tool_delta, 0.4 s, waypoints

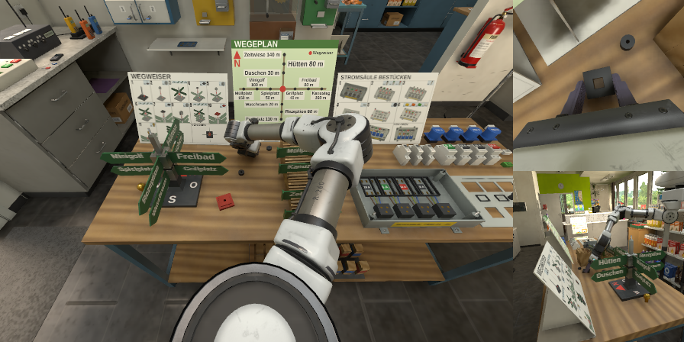R -24 612 634, 20 85 50, 93 0 -36, 47. Base. Camera 1462, 0 76 65, 100 0 0

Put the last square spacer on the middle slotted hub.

R498463350504498493490 B500500500
